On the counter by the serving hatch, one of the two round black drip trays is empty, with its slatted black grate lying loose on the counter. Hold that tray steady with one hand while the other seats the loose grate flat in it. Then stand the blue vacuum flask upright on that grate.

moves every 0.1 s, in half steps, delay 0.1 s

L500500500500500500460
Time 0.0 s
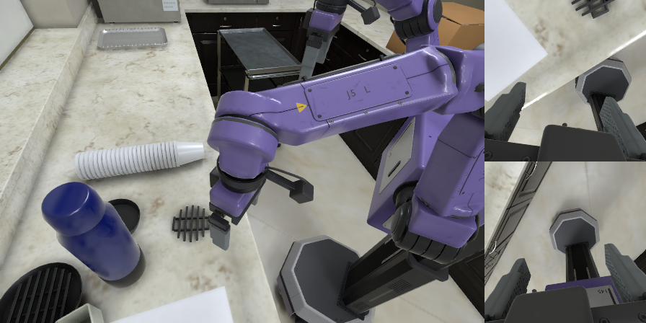C548 R547569397500600500550501587094e618543430 L502599303500600500549500587094e583532320

L488508507499504502460
L469520514497508503460
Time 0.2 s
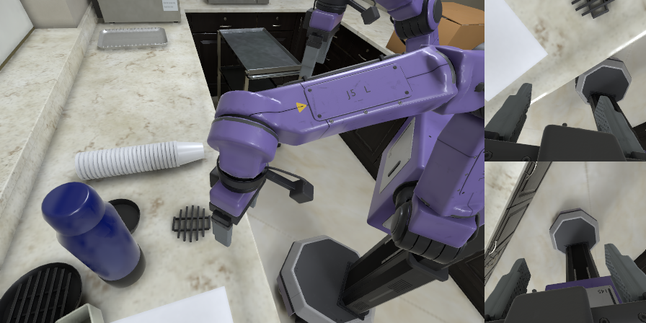C548 R547569397500600500550501587094e618544430 L502599303500600500549500587065e584532320

L441538527495516505470
L416554539493524509500
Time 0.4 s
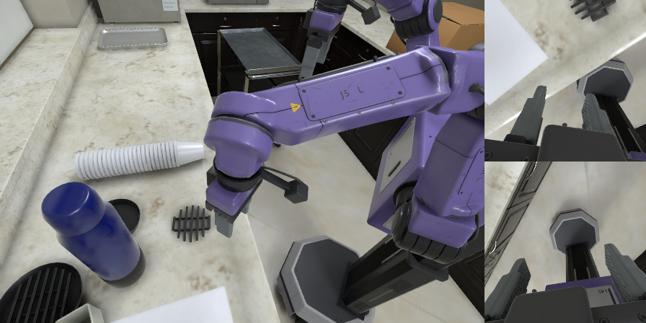C548 R547568397499600500550501587094e618544430 L500601304499600499552501586031e582532320

L397566548491528510500
L388572552490530512500
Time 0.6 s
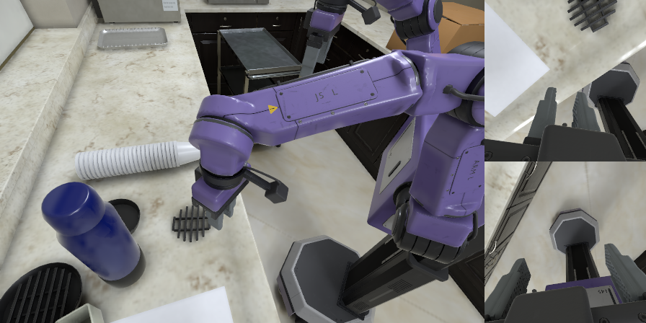C548 R547569397499600500550501587094e618544430 L493605308497600497557504582024e577534321

L385574553490532512500e409546526
L385574555492532512500e409554526
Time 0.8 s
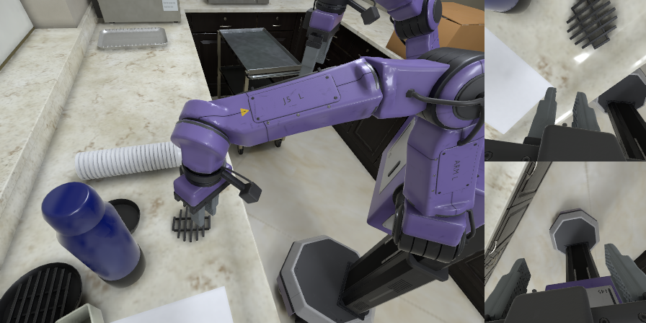C548 R547569397499600500550501587094e618544430 L483611312494600495564508577024e570537323

L385574555492532512500
L385574555492532514500
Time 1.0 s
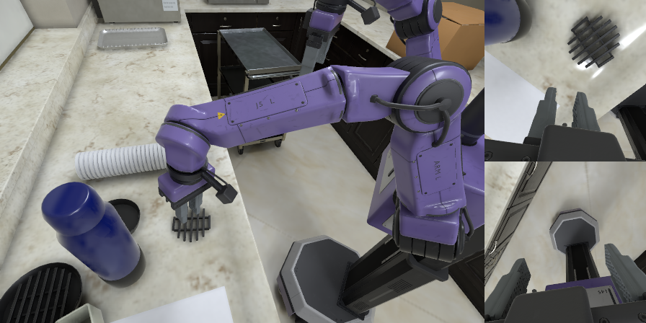C548 R547569397499600500550501587094e618543430 L474617316491599493570511570024e562541325

L385574555490532514500
L385574555490532514500
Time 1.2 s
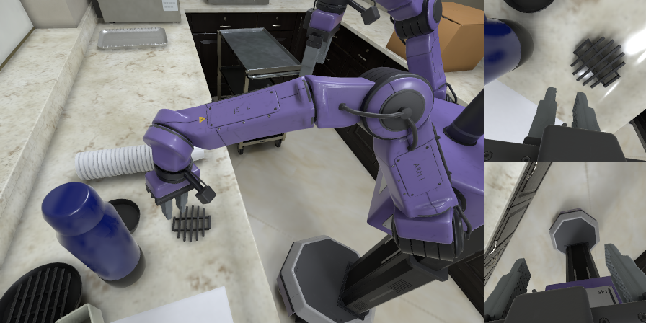C548 R547569397499600500550501587094e618543430 L464623321487599492576515563024e555546326

L385574555490532514500
L385574555492534514500
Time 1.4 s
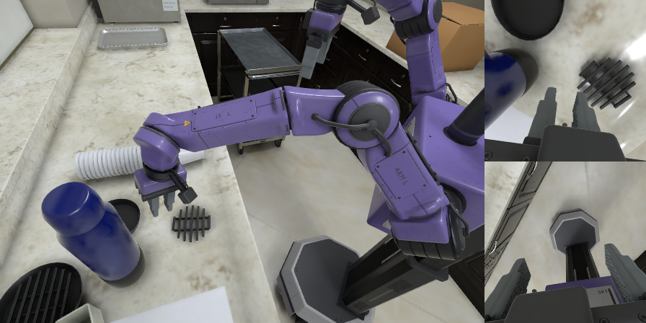C548 R547569397499600500550501587094e618543430 L455629325483598490581520556024e548553328

L390578552492532512500
L399582549492530512500
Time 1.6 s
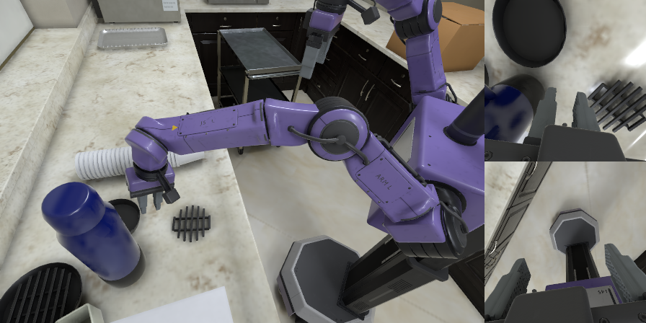C548 R547569397499600500550501587094e618543430 L446635330479597489585524547024e541561328

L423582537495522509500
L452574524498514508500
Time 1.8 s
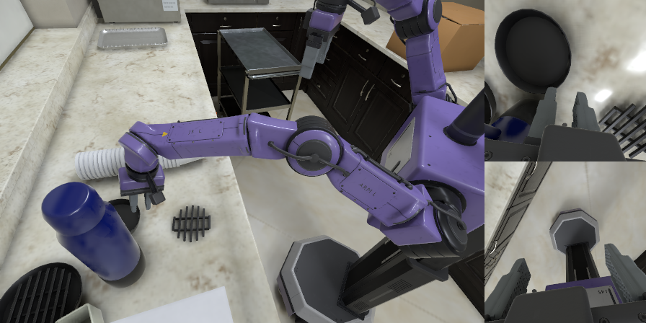C548 R547569397499600500550501587094e618543430 L438642333476596489588527539024e534572328

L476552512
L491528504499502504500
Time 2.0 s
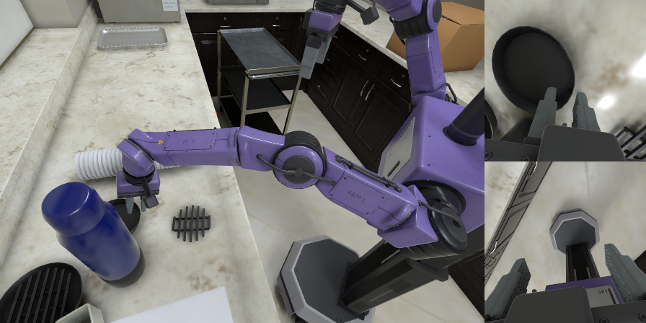C548 R546569397500600500550501587094e618543430 L434649335474596489589528536024e530580327

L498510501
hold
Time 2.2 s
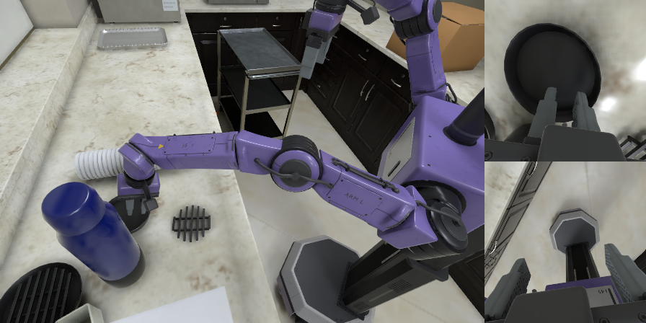C548 R547569397500600500550501587094e618543430 L433651335473596489589529536024e529583327

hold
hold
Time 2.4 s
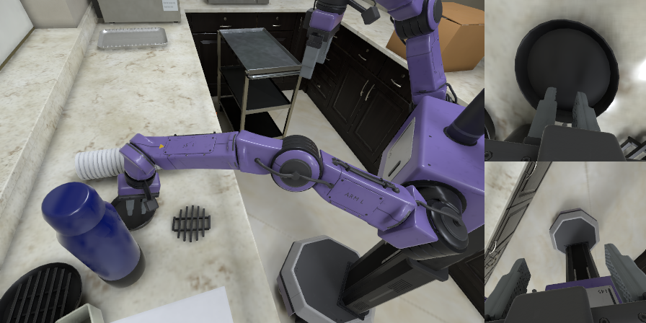C548 R547569397500600500550501587094e618543430 L433651336473596489589529536024e529583328

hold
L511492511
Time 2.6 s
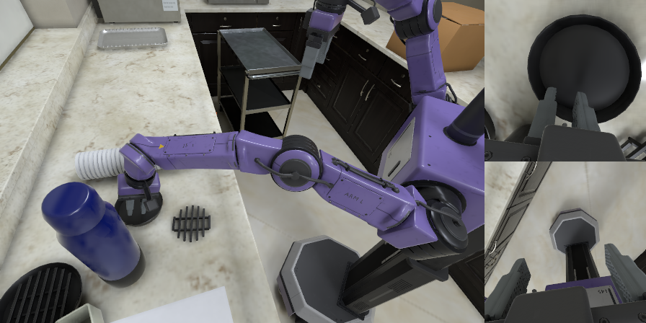C548 R547569397500600500550501587094e618543430 L433651336473596489589529536024e530583328

L525484524
L542474541
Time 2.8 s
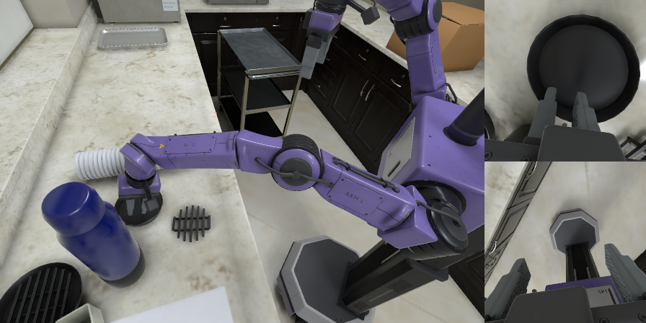C548 R546569396500600500550501587094e618543430 L434651336473596489589529536024e530583328

L554470551e543440545
L557480556e547448548
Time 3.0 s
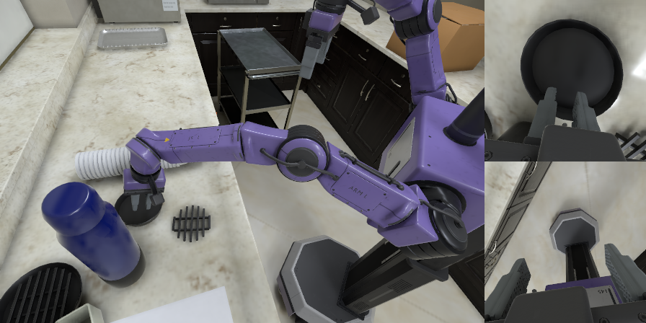C548 R546569396500600500550500587094e618543430 L437649340473596489589530536024e532579330

L554498551
L538518534
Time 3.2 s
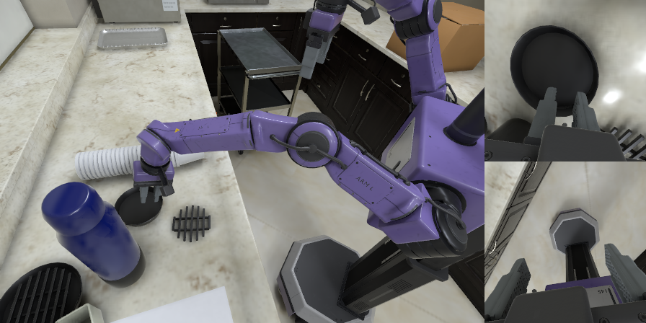C548 R547569397500600500550501587094e618544430 L442647344472595489589530535024e536574335

L522530519
L507524506
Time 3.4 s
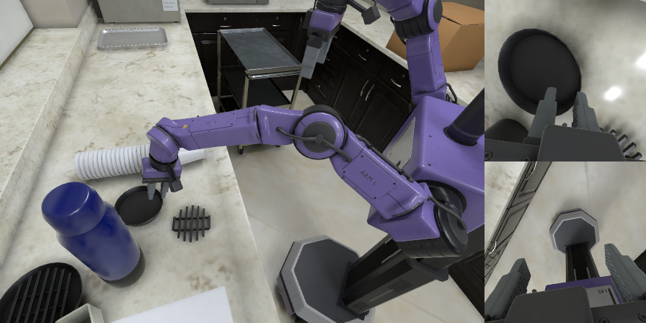C548 R547569397500600500550501587094e618544430 L445648347472595489589530536024e539571338

L501514502
hold
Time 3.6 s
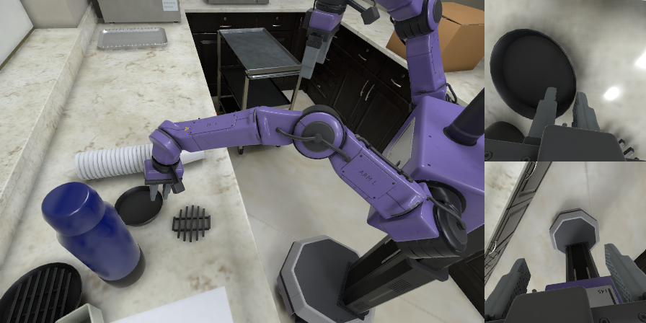C548 R547569397500600500550501587094e618544430 L446651348473596489589530536024e539572339

hold
hold
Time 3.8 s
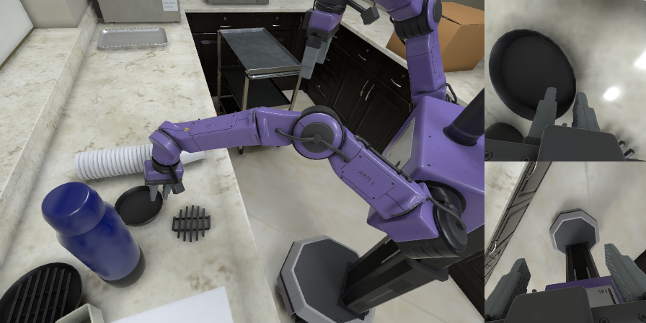C548 R547569397500600500550501587094e618544430 L446651348473596489589529536024e539572339

L502512501
L504524501
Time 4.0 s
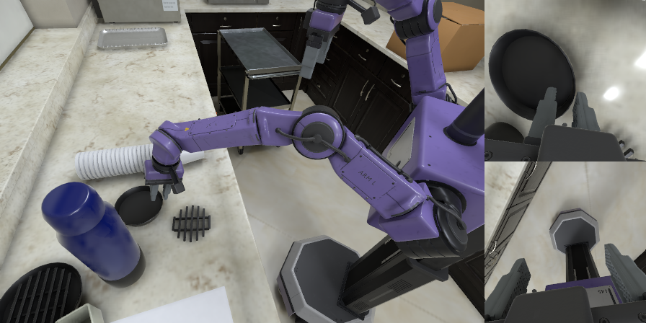C548 R547569397500600500550501587094e618544430 L446651348473596489589529536024e539572339

L503532503
L503530503
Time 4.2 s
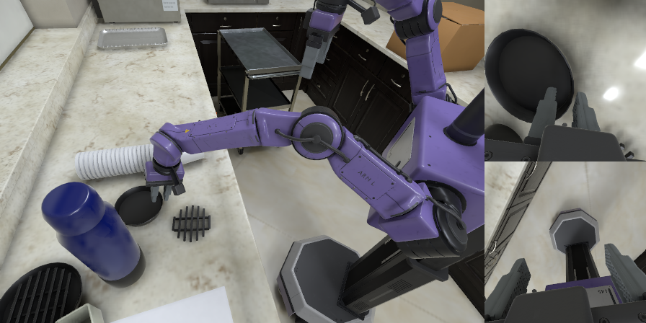C548 R547569397500600500550501587094e618544430 L446653348473596489589529536024e539573339

L502520501
hold
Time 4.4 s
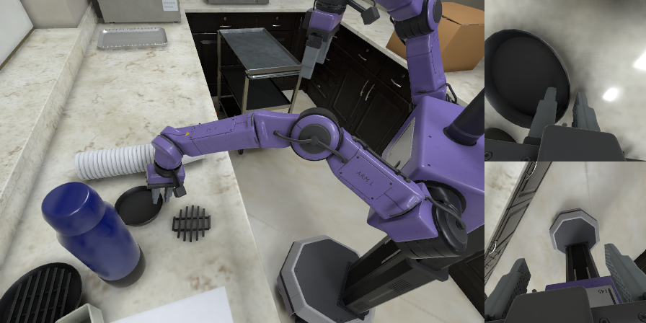C548 R547569397500600500550501587094e618544430 L446656348473596489589529536024e539574339

hold
L500500500502500501477
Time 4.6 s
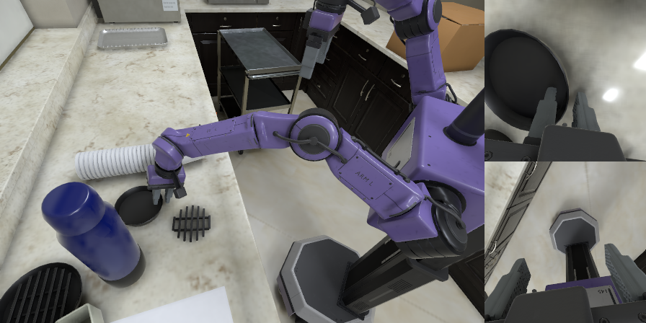C548 R547569397500600500550501587094e618544430 L446656348473596489589529535024e539574339

L500500500
hold
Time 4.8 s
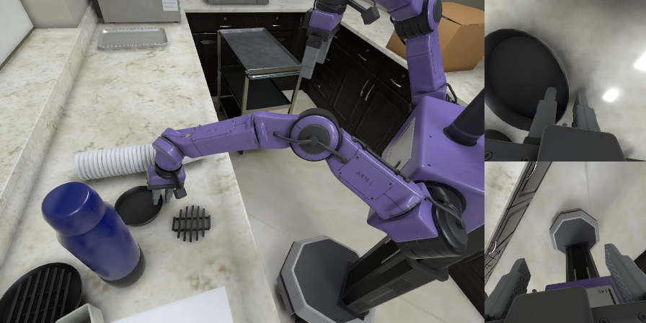C548 R547569397500600500550501587094e618544430 L446656348473596489589529536010e538574339

hold
L500498500
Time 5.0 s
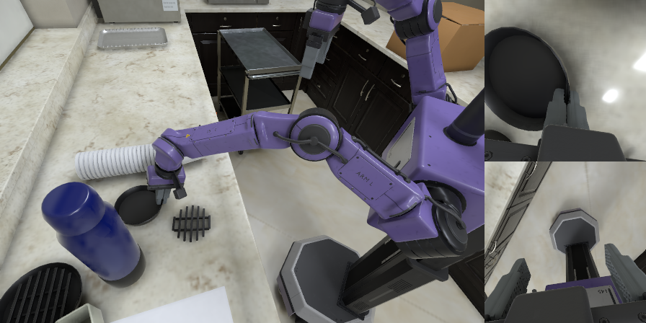C548 R547569397500600500550501587094e618544430 L446656348473596490589529536006e538574339

L500482500
L500466500
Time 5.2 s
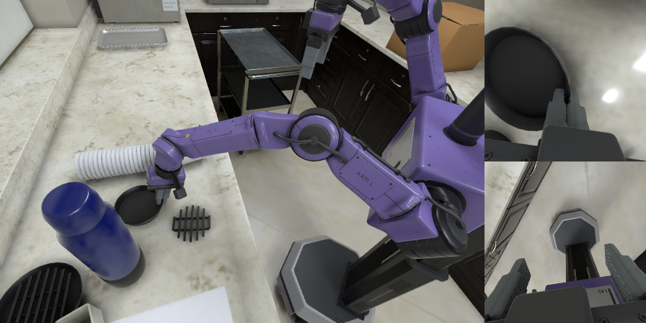C548 R547569397500600500550501587094e618544430 L446656348473596490589529536006e539574339

L500454500
L502456501
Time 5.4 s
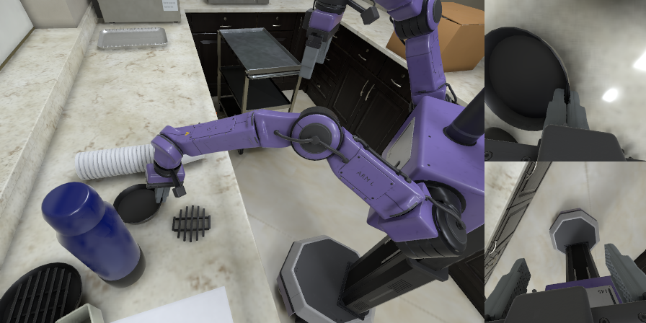C548 R546569397500600500550501587094e618544430 L446653348473596490589529536006e539573339

L502468501
hold
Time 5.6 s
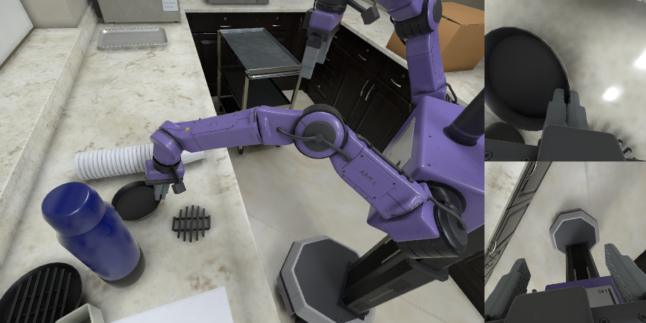C548 R547569397500600500550501587094e618544430 L446650348473596490589529536006e539571338

hold
hold
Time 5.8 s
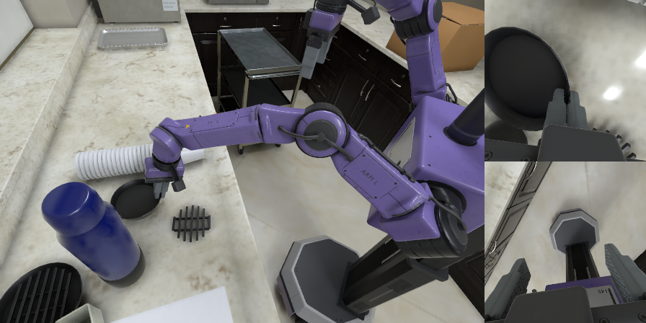C548 R547569397500600500550501587094e618544430 L446648348473596490589529536006e540570338

L518500509
L541500518
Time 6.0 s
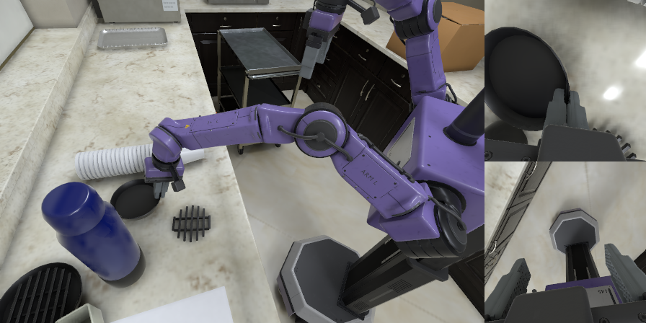C548 R546569397500600500550501587094e618544430 L446648348473596490589529536006e540570338

L572498533
L594498541
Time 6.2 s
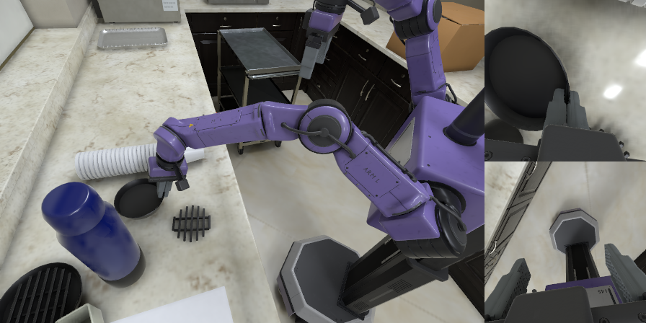C548 R546569396500600500550500587094e618544430 L450649350472596490589529536006e542568339

L611498548e578440534
L617500550499500498500e576440519
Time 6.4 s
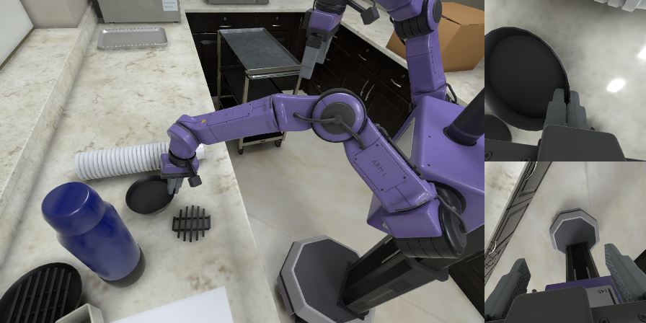C548 R547569397500600500550500587094e618544430 L458648353472595490589530536006e547564342

L618500552e570440503
L618500552e562442493
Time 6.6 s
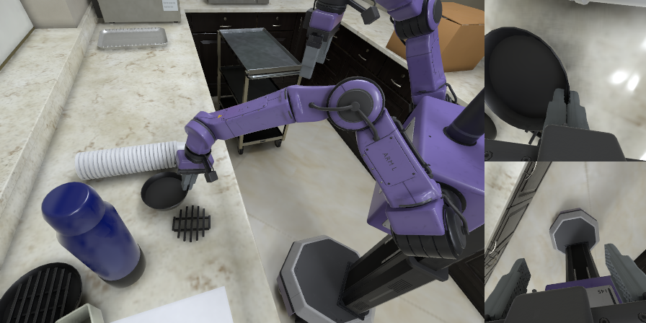C548 R547569397500600500550501587094e618544430 L467648357472595490589530536006e554559345

L620500554e560446488
L616502553e552452484
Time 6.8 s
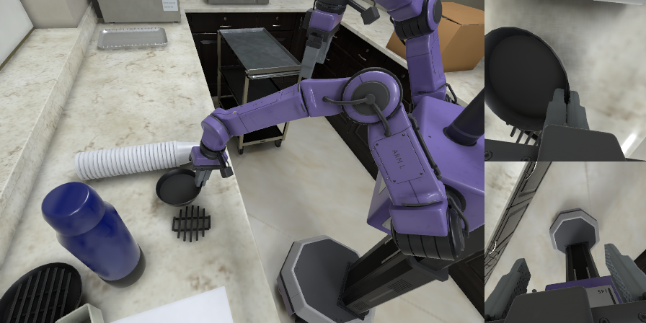C548 R547569397500600500550500587094e618544430 L477648361472596490589529536006e559554345

L598516544e534470489
L572532533e514486494
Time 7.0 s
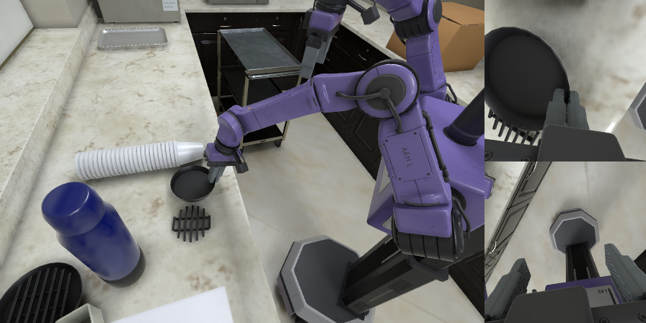C548 R547569397500600500550501587094e618544430 L486649366472596489589529536006e564550344

L542544520e493502496
R496504499500498500483 L518546509500500500518e480508497
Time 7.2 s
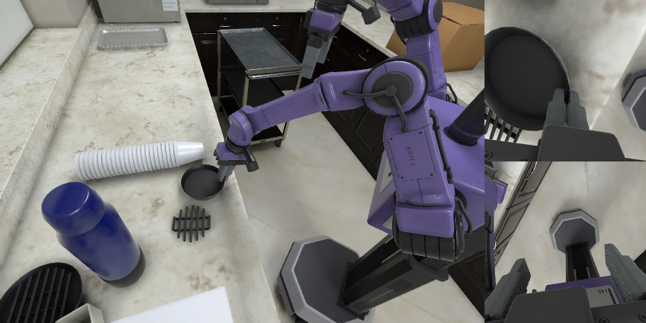C548 R547568397499600500550501587094e618544430 L492651368473596489589529535006e566548343

R485520494501494504500 L505532504
R470540487501486511500 L502512501
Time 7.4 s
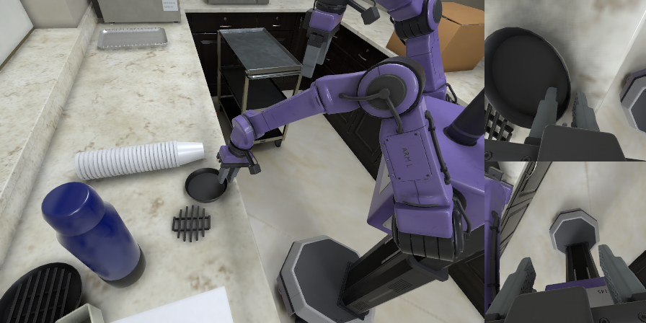C548 R546569397499600500549501587077e618544430 L493655369473596489589529536024e565549343

R452568478501476517500 L502482501
R437588472500468521500 L499456498502502499500
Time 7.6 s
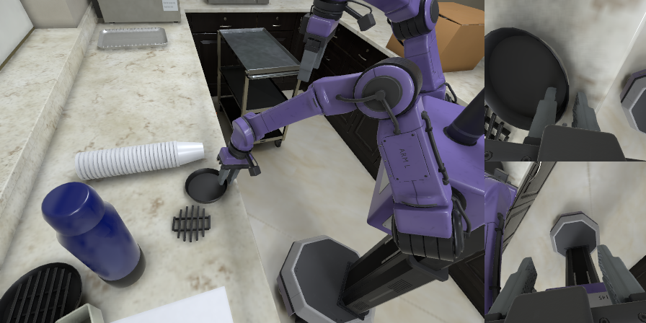C548 R544572395496600500546502589077e617544431 L493656369473596489589529535024e564549343

R427602465499464525500 L491442481509504498500
R422608461501462527500 L478444459518510497500
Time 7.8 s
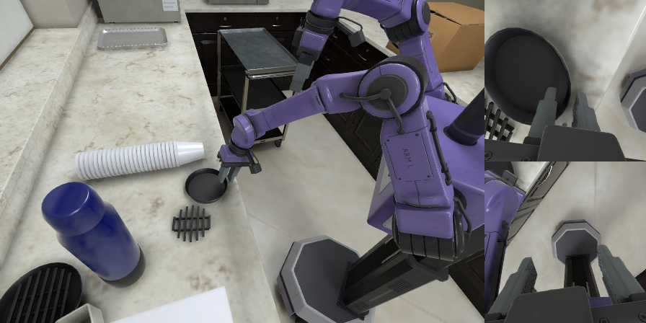C548 R539580393491600500537504593077e614547433 L493652369473596490589529535024e564548342

R418610458501462527500 L466460434527516493500
R418612458500460529500 L459474418536520491540
